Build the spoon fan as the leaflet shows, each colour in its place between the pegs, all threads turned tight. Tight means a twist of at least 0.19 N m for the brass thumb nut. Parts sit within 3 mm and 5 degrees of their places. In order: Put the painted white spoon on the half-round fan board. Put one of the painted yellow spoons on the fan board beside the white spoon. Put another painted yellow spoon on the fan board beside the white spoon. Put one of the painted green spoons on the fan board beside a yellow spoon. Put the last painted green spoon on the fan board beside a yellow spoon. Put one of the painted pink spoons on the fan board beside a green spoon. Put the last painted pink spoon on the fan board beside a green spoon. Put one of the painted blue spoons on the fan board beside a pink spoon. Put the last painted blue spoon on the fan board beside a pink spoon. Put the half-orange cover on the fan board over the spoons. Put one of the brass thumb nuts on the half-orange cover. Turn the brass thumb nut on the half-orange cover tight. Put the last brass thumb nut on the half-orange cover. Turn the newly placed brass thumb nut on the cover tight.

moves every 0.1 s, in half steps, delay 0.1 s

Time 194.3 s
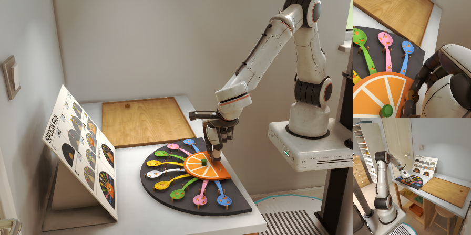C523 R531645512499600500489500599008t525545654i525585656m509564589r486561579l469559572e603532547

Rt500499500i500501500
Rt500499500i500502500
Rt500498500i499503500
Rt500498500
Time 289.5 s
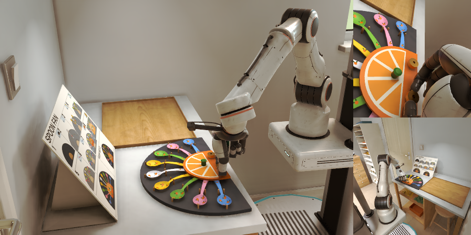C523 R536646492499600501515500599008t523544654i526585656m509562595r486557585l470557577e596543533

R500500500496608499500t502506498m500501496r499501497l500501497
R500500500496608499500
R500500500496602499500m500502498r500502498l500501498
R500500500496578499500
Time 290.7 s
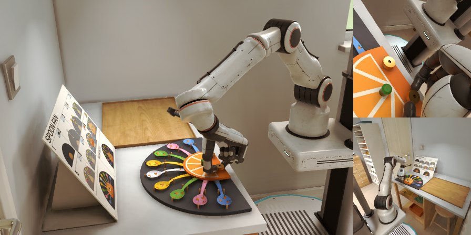C523 R536646491500600499570501572012t524542655i525588657m509563590r486558581l469559573e586549534

R501496504504390501500t500501500i500503500m500499502r500499502
R499496504502394502500l501499501
R501496504502398502500t501505500i500497500m500499514r500499512l501497511
R502496502502428502500t500502500i500495500
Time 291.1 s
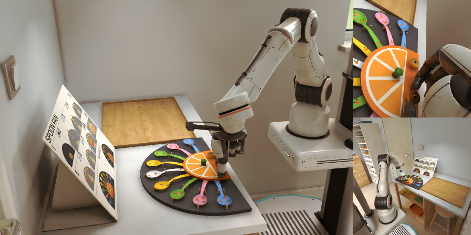C523 R535646492501600499495501600014t524541655i525591656m509562592r486558583l469558574e599540535

R504496501502462502500t500501500i500495500
R502496502500494502500i500495500
R500496502500520502500i499500500
R500500502500558502500t500503499i500498499r500500499l500500499
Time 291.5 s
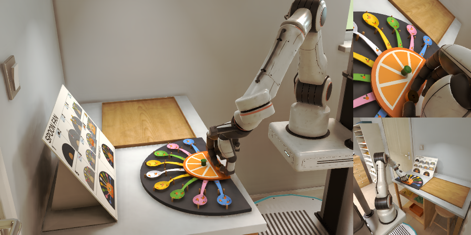C523 R536646492500600500462501593010t525542655i525586657m509561605r486557594l470555585e605535540

R502500500500592502500t501505498i501496498m500500496r500500496l501500496
R502502500500608500500t501506497i501495497
R500502500498608498500t501506498m500500495r500500496l501501496
R500500500498608498500t501507498i501494498m500500495r500500496l501501496
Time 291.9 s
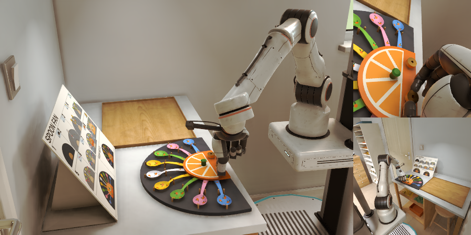C523 R536646492499600501520500598008t524543654i526585656m509561602r486557591l470556582e595544533

R500500500498608498500r500500496
R498500500496610499500m500500496r500501496l500501497
R498500500496602499500m500500496r500501496l500501497
R498500500496572499500
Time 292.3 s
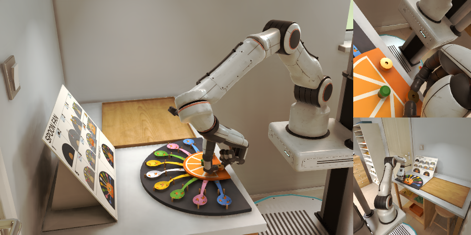C523 R536646491499600502586500552008t524544654i526585656m509562596r486557586l470557577e583550535

R498500502496538501500t501504499i500496499m500500498r500500498l500500498
R500500502496506501500t500501500i500498500m500500501r500500501l500500501
R500500502496478501500t500499500i500501500m500500502r500500502
R501500504498440500500t500499500
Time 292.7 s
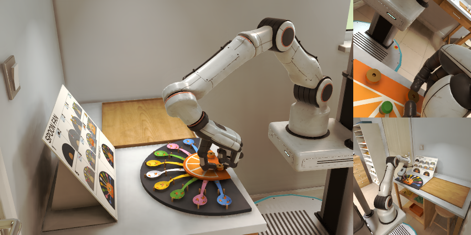C523 R536646490500600501598500520008t524544654i525585657m509562593r487557583l470557575e581549539

R501500506500408500500t500498500i500501500
R502498504502394500500t500497500i500502500
R502498504502390500500t500497500
R502498504502390502500i500502499
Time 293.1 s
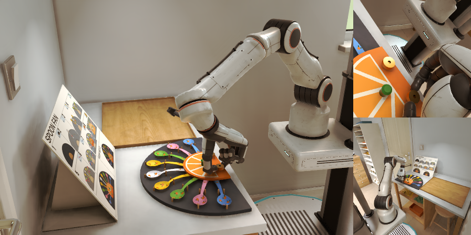C523 R536646491500600499570501571012t524542654i525587657m509562595r487558585l470558576e586549534

R501496504502392502500t500501500i500502500m500500501r500500501l500499501
R501496504504390501500i500502500
R500496502504396501500t501505500i500498500m500500510r499500509l501498508
R502496502502426502500t500502500i500495500
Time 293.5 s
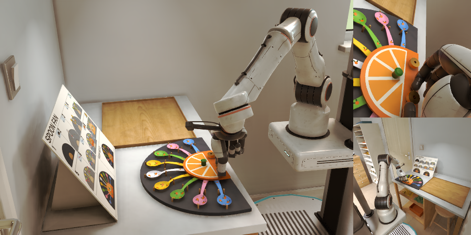C523 R535646492501600499486501599013t524541655i525590656m509561596r487557586l469556578e602537537

R502496502500462502500
R502498502500494502500i500495500r500500501l500500501
R502498502500520502500i500499500
R502498502500558502500t500503499i500498499r500500499l500500499
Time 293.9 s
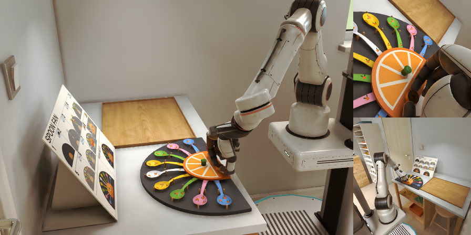C523 R535646492500600500462501593010t524542655i525586657m509561605r486557594l470555585e605535540

R502498500500592500500t501505498i501496498m500500496r500500496l500501497
R500502500500606500500t501506498i501495497r500500496l501501496
R498502500498608500500m500500495r500500496l501501496
R500500500498606498500t502507498i501494498m500500495r500500496l501501496
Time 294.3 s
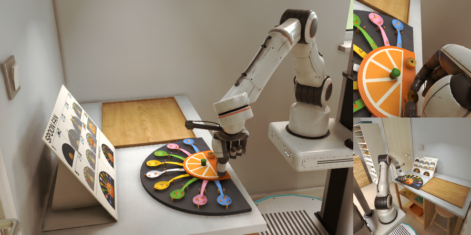C523 R536646492499600500522500598008t524543654i525585656m509561602r486557590l470556582e595544533

R500500500498606498500r500501496
R498502500496608499500m500500496r500501496l500501497
R498500500496600499500m500500496r500501496l500501497
R498500500496574499500
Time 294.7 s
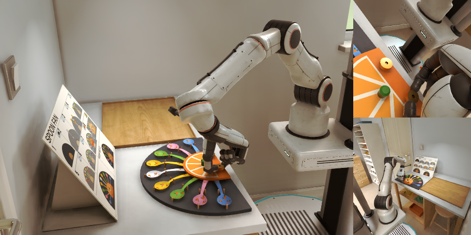C523 R536646491499600502585500552008t524544654i526585656m509562596r486558585l470557577e584550535

R498500502496538499500t501504499i501496499m500500498r500500498l500500498
R501500504496500501500t500501500i500498500m500500501r500500501l500500501
R501500504496468501500t500499500i500501500m500500502r500500502
R501500506498434500500t500498500
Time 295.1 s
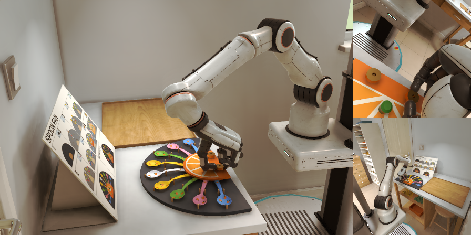C523 R536646490500600502597500522008t524544654i526585657m509562593r486558583l469558575e581550538

R501500506500406500500t500498500i500502500
R502498504500392500500t500497500
R501498504502392502500i500502500
R501498504504392501500
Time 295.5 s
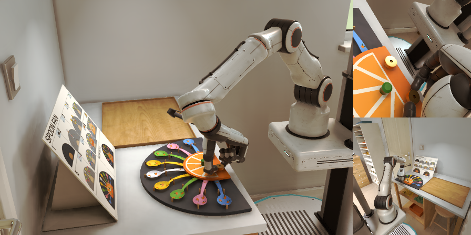C523 R536646491500600499566501576012t524541654i525587657m509562595r486558585l469558576e587549533

R500496502504394501500t500501500m500500501l500499501
R500496502502394502500i499501500
R502496504502400502500i499501500m500500501r500500501
R504496501502438502500t500501500i500502500m500500502r500500502l501500501
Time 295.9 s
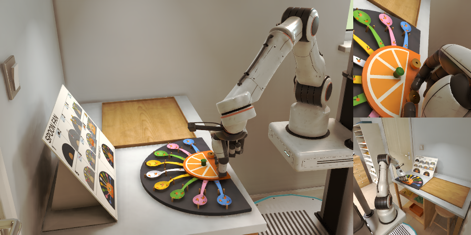C523 R535646492500600499490501600013t524541654i525589656m509562596r486558585l469557577e600539536

R502496500500478502500
Ri500501500m500500503r500499503l501500502
R500498502m500500505r500500503l501498503
Rm500500506r500500503l501498504
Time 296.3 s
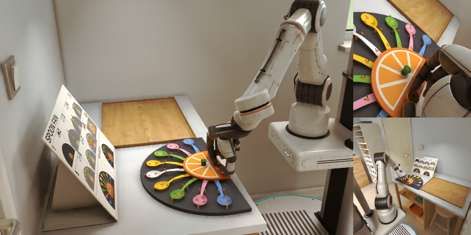C523 R535646492500600499463501593013t524542654i525591657m509561598r486558587l470557578e605535539

Rr499500503l500499503
R502498504m499500503r499500503l500500502
Rr500500503l500500502
Rl500500502
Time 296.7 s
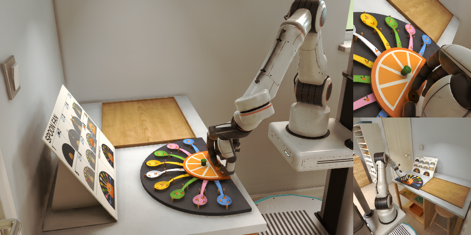C523 R536646492500600499463500593013t524542654i525591657m509561604r486557591l470555583e605535539

hold
Rm500501500
hold
R500500502t500505500i500495500
Rm500500501
Rt500499500i500495500
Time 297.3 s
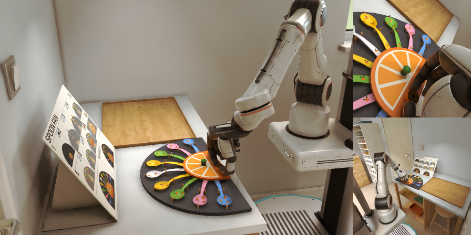C523 R536646492500600499463500593011t524543655i525589657m509562605r486558593l470555585e605535539

Ri500495500
Ri501494500
Rt500501500i500499499
Rt500504499i500498498m500500499r500500499l501501499
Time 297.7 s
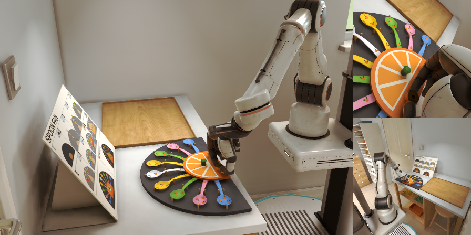C523 R535646492500600499464500593010t524541655i525584658m509561605r486558593l470555585e605535539

Rt501507498i501496497m500500495r500500496l501501496
Rt501507498i501495498
Ri501495498m500500495r500500496l501501496
R500498502500524500500t501506498i501494498m500500496r500500496l501501496
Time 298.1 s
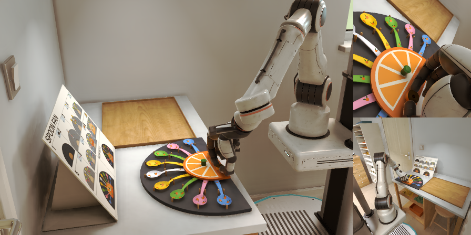C523 R536646492500600499464500593008t524544654i526585656m509562601r486557590l470556581e605535539

R500498500500566500500m500500496r500500496
R500498500500596500500m500500496r499501496l500501497
R502500500500608500500m500500496r499501496l500501497
R500500500498608498500m500500496r500501496l500501497
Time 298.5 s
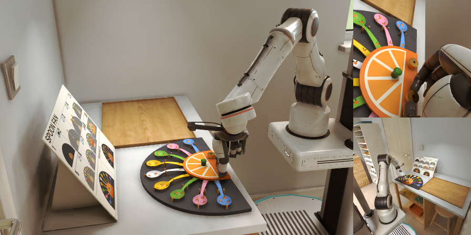C523 R536646492499600500515500599008t524544654i526584657m509562595r486558584l470558576e598541534

R500500500498608498500t501506498m500500496r500501497l500501497
R500500500498608498500
R500500500496608499500m500502498r499502498
R498498500496590499500
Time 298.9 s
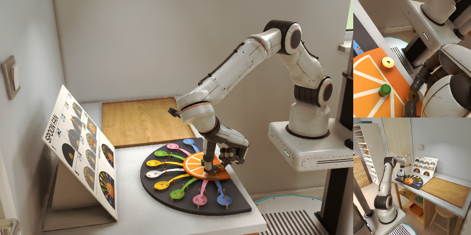C523 R536646491499600502583500556008t524544654i526584657m509562591r486559581l469559573e585550533

R498498500496560499500
R500498502496528501500t501503499i500497499
R500498502496498501500t500499500i500499500m500499500r500499500
R501500504496462501500t500499500i500501500
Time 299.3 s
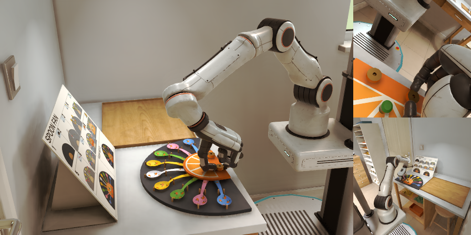C523 R536646490500600502598500522009t523544654i525585657m509564590r485560580l469559573e581550539

R501500504498424500500t500498500i500501500
R501500504500400500500t500498500i500502500
R502500504502392500500t500497500i500502500
R501500504504392501500t500497500i500502500
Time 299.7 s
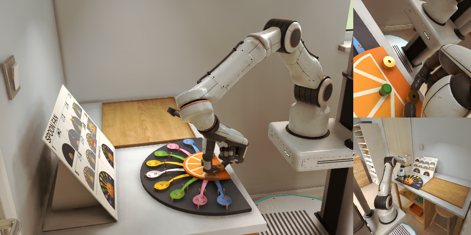C523 R536646491500600498569501572012t523541654i525587657m509563590r486559580l469559573e585549534

R501498504504392501500t500499500i500502500
R501498504502392502500t500501500i500502500
R501496504502392502500t500502500r501500500l499500500
R502496502502410502500t501507500i500496500m500499516r501498514l500496512
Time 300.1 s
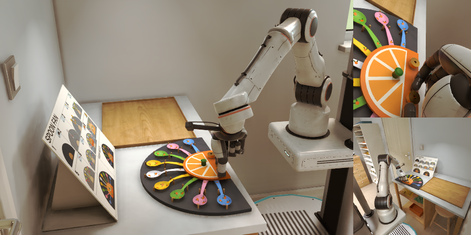C523 R535646492501600499495501600014t524540654i525589656m509563590r486559580l469559573e597542534

R502496502502446504500t501502500
R502498502i500496500r499499510l502498509
R502498502500506502500i500499501
R502498502500540500500t500503499i500499499m500501500r499500499l501501500
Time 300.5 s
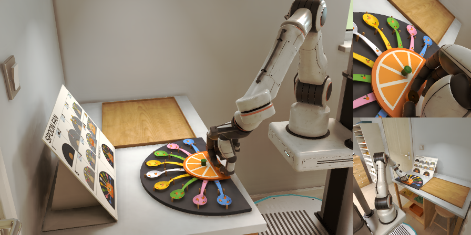C523 R535646492500600500462500592010t525542655i525586657m509561605r486557594l470555585e605535540

R502500502500576500500t500505498i500497498m500500496r500501496l500501497
R500502500500600500500t501506498i501495497m500499495r500500496l501500496
R500502500498608500500t501506498m500500495r500500496l501501496
R500500500498606498500t501506498i501495498m500500495r500500496l501501496
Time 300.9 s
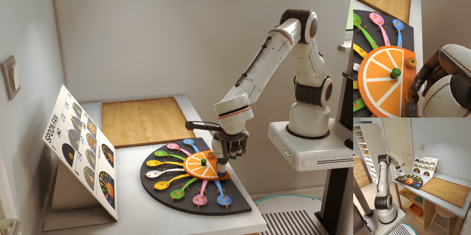C523 R536646491499600500520500598008t524544654i526585656m509561601r486557590l470556581e597542533

R500500500498608498500m500500496r500500496l501501496
R498500500498610498500i500495499m500500496r500501496l500501497
R498500500496606499500m500500496r500501496l500501497
R498500500496588499500m500500496r500501496l500501497
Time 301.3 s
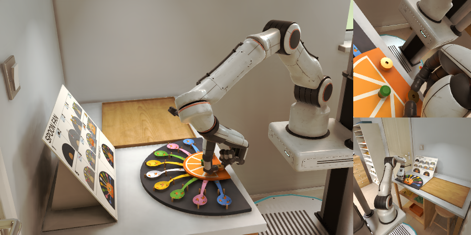C523 R536646491499600502585500552008t524544654i525585656m509562595r486558585l470557577e584550534

R500500502496556499500m500501496r500501496l500501497
Rt501503499i501497499m500500499r500500499l500500499
R501500504496494501500t500501500i500500501m500500503r500500502l500499502
R501500504498460500500t500499500i500501500r500499503
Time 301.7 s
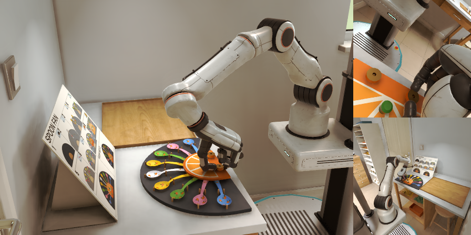C523 R536646490500600501598500521008t524544654i525585656m509562592r486558582l469558574e581550539

R502500504498422500500t500498500i500502500m500500502r500500502
R502500504500400500500t500497500i500502499
R501498504502392502500
R501498504502392502500i500502500
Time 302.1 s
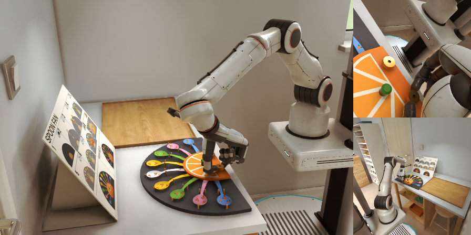C523 R536646491500600499570501572012t524541654i525588656m509562595r486558584l469557576e585550534

R501496504502390502500i499501500
R501496504504390501500t500501500i499503501m500500502r500500501l501500501
R501496504504392501500m500500503r500500503l501500502
R502496502502412502500t501507501i501496501m500500510r499499509l501498508
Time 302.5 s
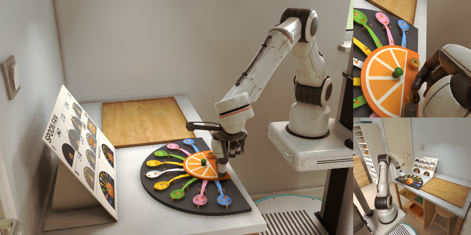C523 R535646492500600499494501600014t524541654i525590656m509562596r486558585l470557577e597541534

R502496502500446502500t501501500
R502498502i500495500l500499505
R500498502500506502500
R502498502500538502500t500503499i500498499
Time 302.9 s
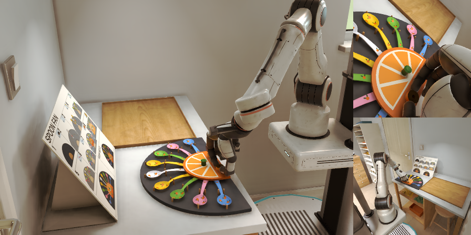C523 R535646492500600499462501593010t525542654i525586657m509561605r486557593l470555584e605535540

R502500502500576500500t500505499i501496498m500500497r500501497l501501497
R500502500500602500500t500507498i501494497m500500495r500500496l501501496
R500502500500608498500t501506498r500500496
R500502500498606498500t502507498m500500495r500500496l501501496
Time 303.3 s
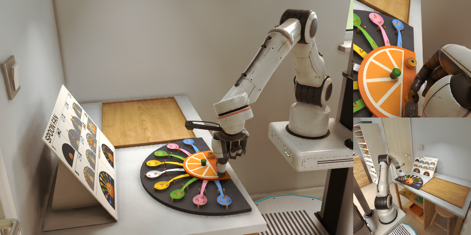C523 R536646491499600500520500598008t523544654i525585656m509562601r486557590l470556581e597542534

R500502500498608498500m500500496r500501496
R500500500498606498500m500500496r500501496l500501497
R500500500496606499500m500500496r500501496l500501497
R498500500496588499500m500500496r500501496l500501497
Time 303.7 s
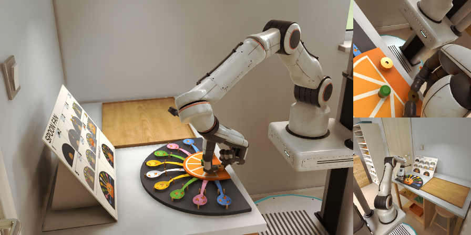C523 R536646491499600502585500553008t524544654i525585656m509562595r486558585l470558577e584550534

R498500502496556499500m500500496r500501496l500501497
R500500502496518501500t500503499i500497499m500500499r500500499l500500499
R501500504496486501500t500499500i500499500m500500503r500499502l500499502
R502500504498452500500i500501500m500500503
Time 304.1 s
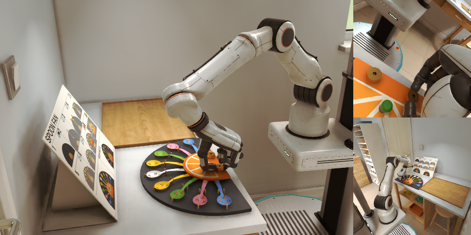C523 R536646490500600501597500523008t524544654i525585656m509562592r486558582l469558574e581550539

R501500506500418500500t500498500i500501500r500500502
R502500504500396500500t500498500i500502500
R501498504502392500500t500498500i500502500
R501498504502392502500t500498500
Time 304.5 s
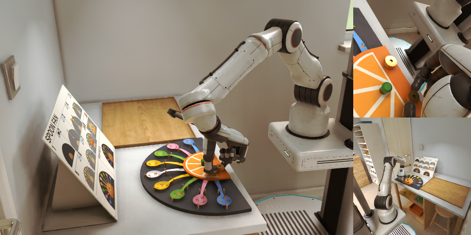C523 R536646491500600499566501576012t524541654i525587656m509562594r486558585l469558576e585549534

R501498504502392502500t500499500
R501496504502390502500t500501500i499502500m500500501r500500501l501500501
R501496504504392501500i499503500
R502496502502418502500m500500501
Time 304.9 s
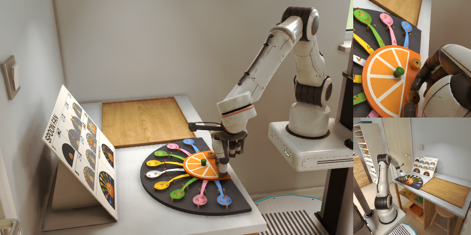C523 R535646492501600499490501599013t524541654i525589656m509562595r486558585l469558577e598541535

R502496502500460502500i500500501
R502498502i500499500m500500501
Rm500500503r500500502l500499502
Rm500500504r500500503
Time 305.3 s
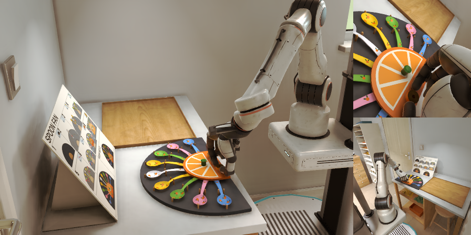C523 R536646492500600499463501593013t524542654i525590656m509562596r486558586l470558577e605535540

R500498502t500505501i501496501m499500509r500500508l501498507
hold
Rt500499500i500495500
R500498502i500494500
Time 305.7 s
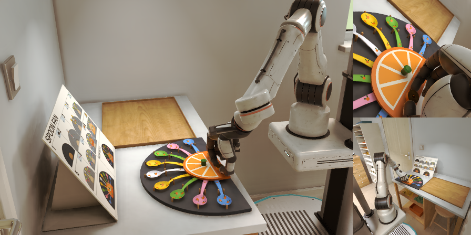C523 R536646492500600499463501593009t524544655i525587657m508561605r486557594l470555585e605535539

Rt500501499i500498499m500501500r500500499
Rt501505499i501497498m500501497r500500497l500501497
Rt501507498i501495497m500500495r500500496l501500496
Rr500500496l501501496
R500498502500518500500t501506498i501494497m500500495r499500496l501501496
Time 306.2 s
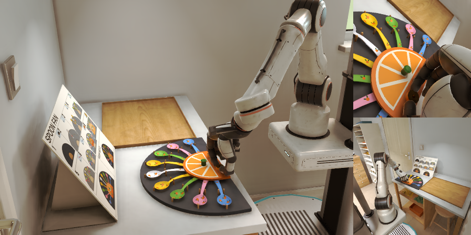C523 R536646492500600499463501593008t525544654i526585657m509562602r486557591l470556582e605535539

R502498502500554500500t500506498m500500496r499500496l501501496
R502498500500580500500m500500496r500501496l500501497
R502498500500586500500m500500496r500501496l500500497
R500500502500584500500t501506498m500500496r500501496l500501497
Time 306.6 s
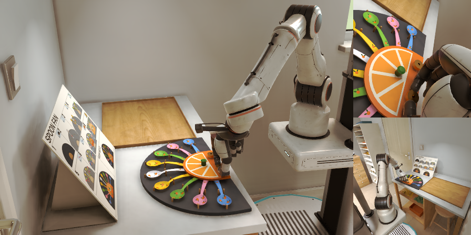C523 R536646492499600500498500600007t524545654i526585657m509562597r486558586l470557577e599540535

R502500500498586498500m500500496r500501496l500501497
R502498500498586498500m500501496l500501497
R500498500498588498500r499502498l500501498
R500500500498586498500m500502498l500501499
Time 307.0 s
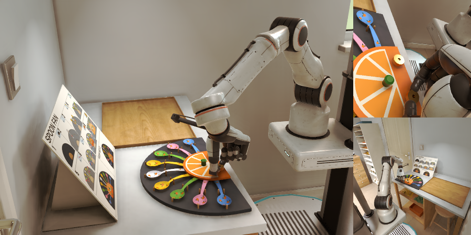C523 R536646491499600501559500581008t524545654i526585656m509562591r486559581l469558573e588549532

R500500500496586501500
R500498500496574501500r500501499
R500498500496556499500
R500498500496528499500t501503499i500497499
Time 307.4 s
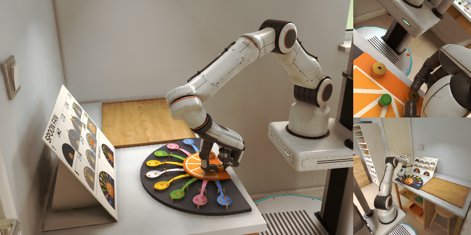C523 R536646490499600502595500532008t524545654i526585656m509564589r486560580l469559572e582550537

R502498502498498500500t499500500i500499500r500499500
R502498504498462500500t500499500i500501500
R502500504498422500500t500498500i500502500
R502500504500398500500t500498500i500502500
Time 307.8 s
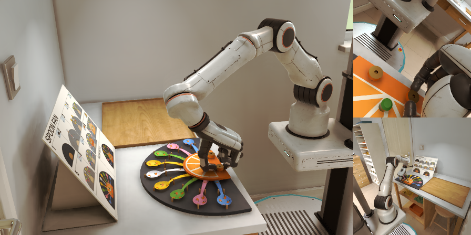C523 R536646490500600500595500532010t524544654i525586657m509564589r486560580l469559572e582550538

R502498504502394500500t500498500i500502500
R501498504504392501500t500498500
R501498504504392501500t500499500
R502498504502392502500t500501500i500501500
